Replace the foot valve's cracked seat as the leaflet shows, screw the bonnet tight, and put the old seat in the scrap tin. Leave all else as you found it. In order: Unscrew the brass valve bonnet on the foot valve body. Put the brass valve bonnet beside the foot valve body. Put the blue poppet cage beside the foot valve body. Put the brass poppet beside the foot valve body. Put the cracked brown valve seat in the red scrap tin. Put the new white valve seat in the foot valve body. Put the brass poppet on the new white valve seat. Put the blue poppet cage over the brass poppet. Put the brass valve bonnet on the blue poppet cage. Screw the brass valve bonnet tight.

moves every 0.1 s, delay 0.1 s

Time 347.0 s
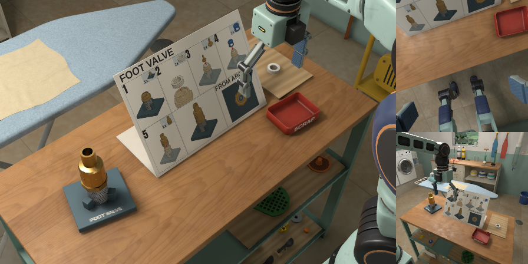C549 R540685444500600500578500562138e576601365

hold
B501498500
B505492500
B511485500
B516478500
B519473500
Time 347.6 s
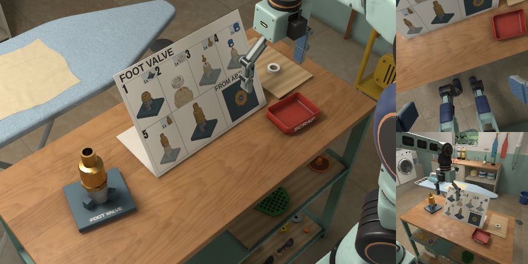C549 R542685449500600500578500562138e577600368

B521470500
B523468499
B523468499
B521470500
B518474500
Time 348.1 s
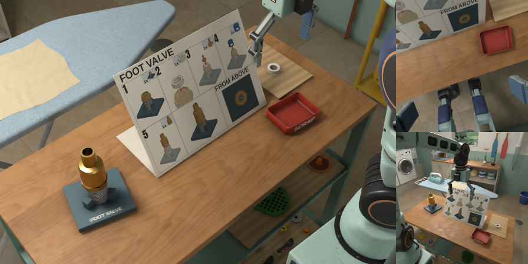C549 R548685470500600500579500562138e583600388

B514479500
B509486500
B505493500
hold
hold
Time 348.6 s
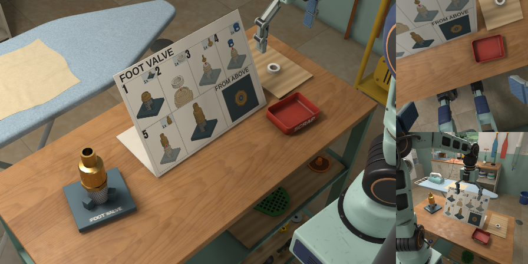C549 R551685479500600500579500562138e586601399

hold
hold
hold
R495502498500502500460
R488503495500505500460
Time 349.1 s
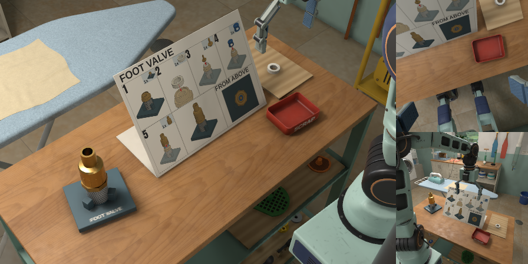C549 R551685479500600500579500562138e586601399

R477506490500510500460
R467510486500515500460
R459512483500518500464
R455513481500520500500
R453513480500521500500
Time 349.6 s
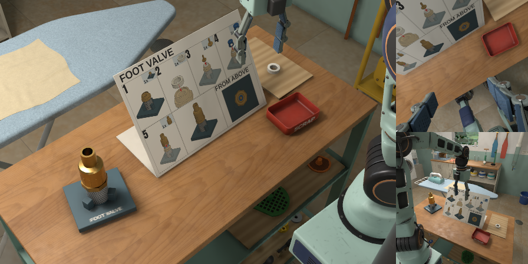C549 R535690472501600500592499539079e582601399

R453513481500521501500
R454513481500521501500
R454512480500521501500
R454513481500520501500
R453513481500520501500e468510494
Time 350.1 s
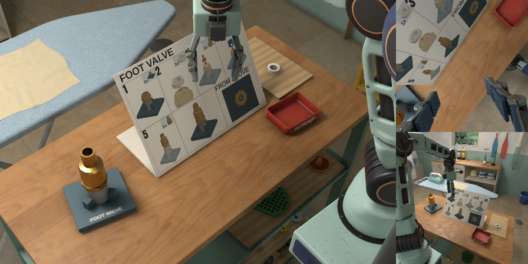C549 R509697461501600500600499500078e569604399

R454513480500521501500
R453513480500521501500
R454513481500520501500
R454513481500520501500
R453513480501521501500
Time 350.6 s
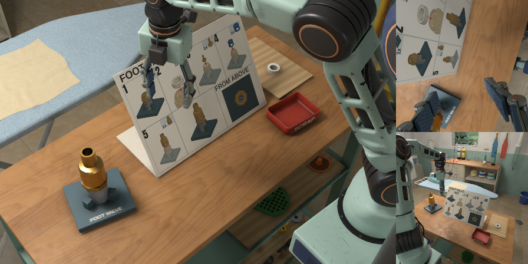C549 R484704450501600500592499462078e551611396

R454513480501521501500
R455513480500520501500
R454513481500521501500
R453513481500521501500
R454513481500520501500
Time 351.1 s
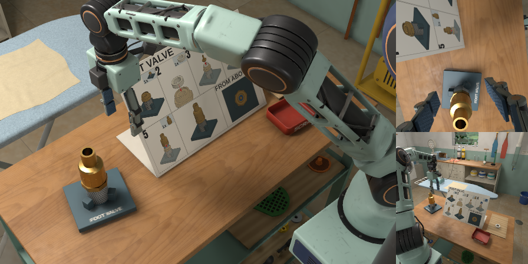C549 R458712439501600500569500428078e532624392

R459512482500518501500
R464510485500516501500
R474507490500512501500
R484505494500507501500
R493501497
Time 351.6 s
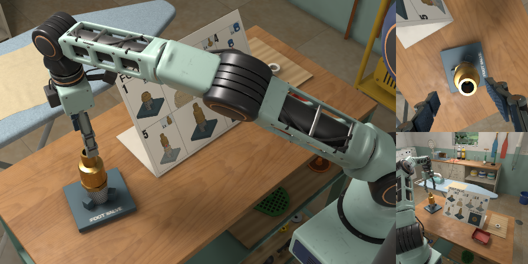C549 R439717431501600500546500411078e518641393

R498500499500501501500
hold
hold
R502505499e500500495
R503513498e500500492
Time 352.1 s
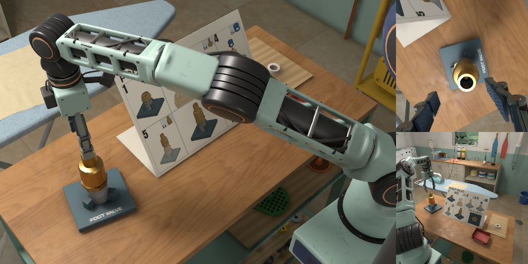C549 R438718430500600500544500410078e518642393

R504525497e499501492
R505533497
R504538497
R501537498
R500529500
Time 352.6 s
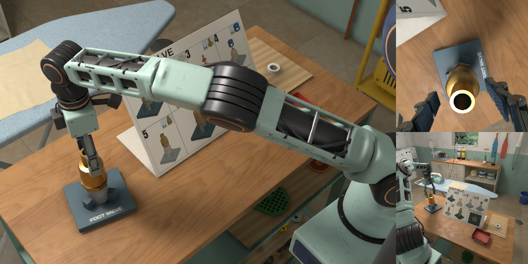C549 R440734428500600500544500410078e517644389

R500517501
R500507501
hold
hold
R500500499500500500460
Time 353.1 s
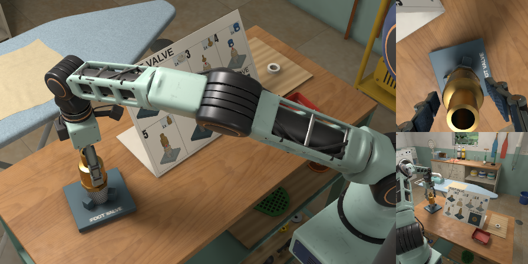C549 R440741429500600500544500410078e515647389

R500500499500500500460
R500500500500500500460
R500500500500500500460
R500500501500500500460
R500500501500500500490
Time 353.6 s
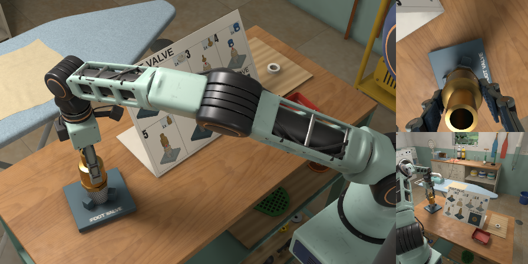C549 R440741428500600500544500410059e515646389

R500500501500496500490
R500500501500477500490
R500500501500456500500
R500500501500446500500
R500500501500445500500
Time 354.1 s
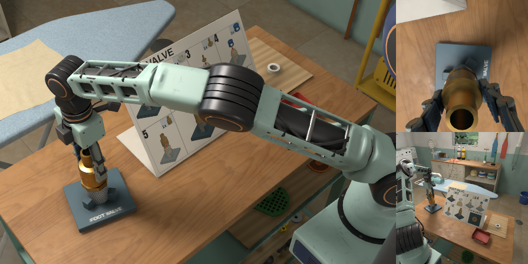C549 R440741428500600500578500438059e516645391

R500500501500445500500
R500500501500445500500e502497509
R500500501500446499500
R500500502500446499500
R500500502500446499500
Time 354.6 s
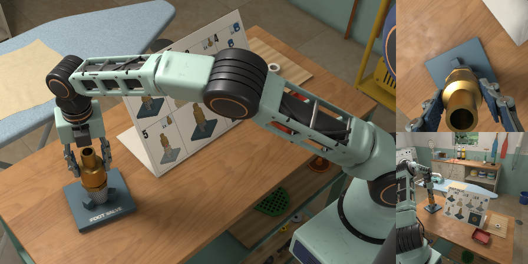C549 R440741428500600500593500537058e518643396

R500500502500446499500
R500500502501445499500
R501500502501446499500
R501500502501446499500
R501500502501446499500
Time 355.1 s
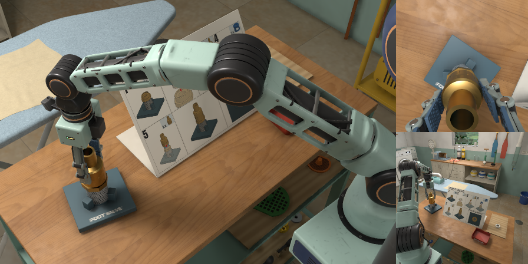C549 R440740428500600500515501599058e520641403

R501500503501446499500
R501501503500445499500
R501501503500445500500e502500509
R501501503500446500500
R501501503501446499500
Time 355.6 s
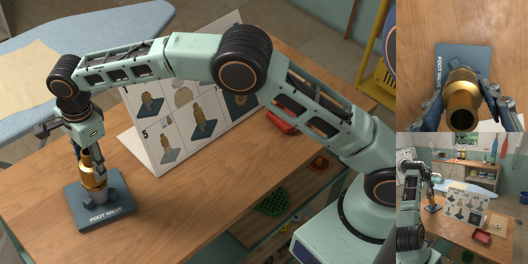C549 R440740428500600499422500562058e521641409

R501501503501446499500
R501501504500445499500
R501501504500446499500
R501501504500446499500
R501501504501450499500
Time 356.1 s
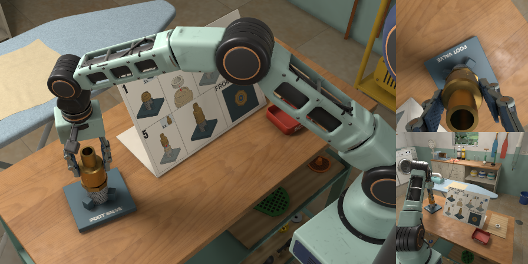C549 R440740428500600499411499455058e523642417

R501501504501469499500
hold
hold
R501502504501500500500
hold
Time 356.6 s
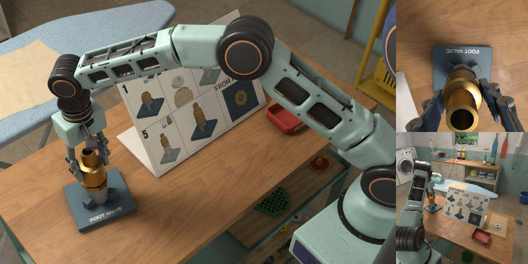C549 R440740428500600499427499432058e523642419

hold
R501502504501501499518
hold
R501501503
hold
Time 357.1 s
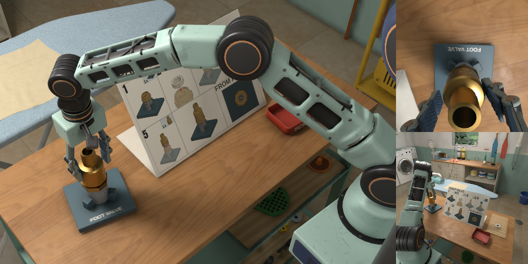C549 R440740429500600500427500432074e523642419

R500500499500504500500
R500500499500523500500
R500500500500544501500
R499500499500553501500
R500500499500555500500
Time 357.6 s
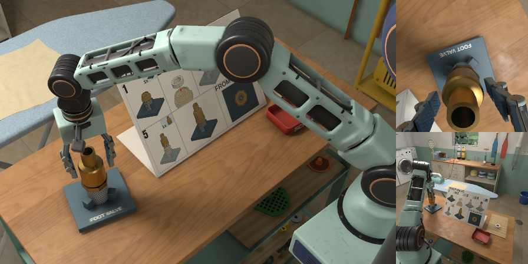C549 R440740429500600500402500481077e523642416

R500500499500554500500
R500499500500554501500
R500499500500554501500e497497485
R500500500500554500500
R500500499500554500500
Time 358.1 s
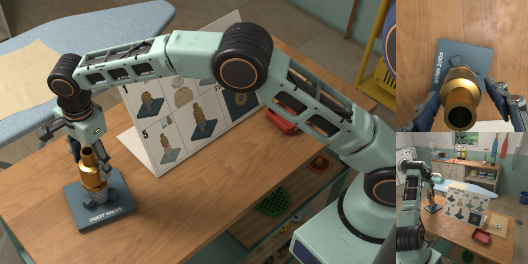C549 R440740429500600500426500568077e521641410

R500500500500555500500
R500500500500555500500
R500501500500554500500
R500500500500553500500
R500499499500554500500
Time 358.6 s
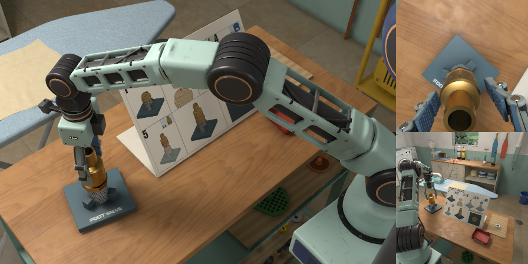C549 R440740429500600500522500598077e520641404

R499499499500554501500
R500500500501554501500
R500500500500554500500
R500500499500554500500e495505487
R500500500500554500500
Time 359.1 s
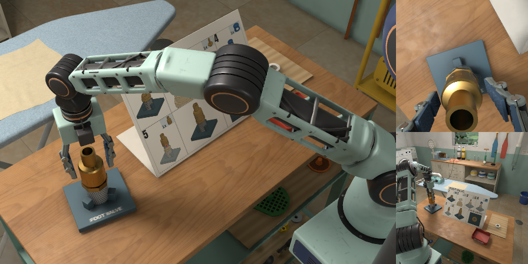C549 R440740429500600500598500521077e518643397

R500500499500554500500
R500500500500554501500
R500500500500554501500
R500500500500555500500
R500501500500550500500
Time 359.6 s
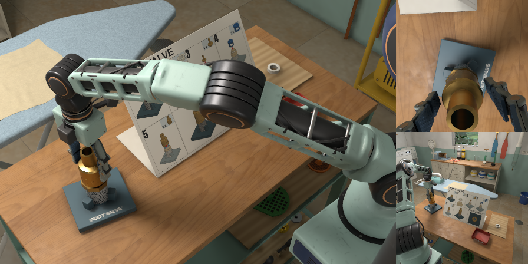C549 R440740429500600500574500433077e516644392

R499501500500530500500e497506491
R500500499500510500500
hold
R500500501500500500460
R500500501500500500460
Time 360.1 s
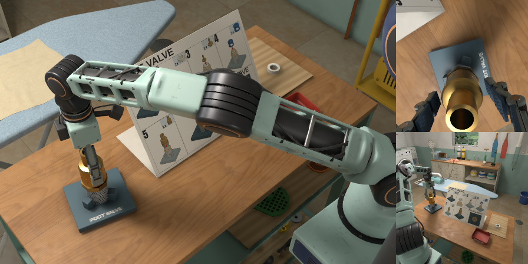C549 R440740428500600500544500410076e515646389

R500500500500500500460
R500500499500500500460
R500500501500500500490
R500500501500500500490
R500500501500496500490
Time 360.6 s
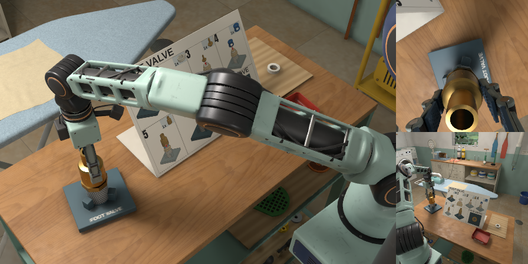C549 R440740428500600500544500410058e515646389

R500499501500477500500
R500499501500456500500
R500499501500447500500
R500499501500445500500
R500499501500446500500
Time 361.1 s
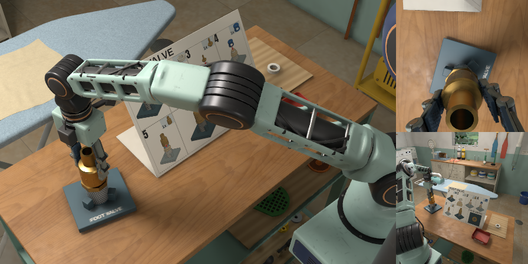C549 R440740428500600500590500456058e516645392

R500499501500446500500
R500499501500446500500
R500499501500446500500
R500499501500445499500
R500499500500446499500
